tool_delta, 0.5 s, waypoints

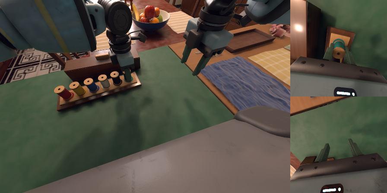R 159 227 277, -1 100 0, 37 0 -93, 60. L -78 306 309, 0 100 0, 38 0 -93, 31. Base. Camera 1135, 0 84 54, 100 0 0

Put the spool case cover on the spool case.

L500500500500500500523 B500500500
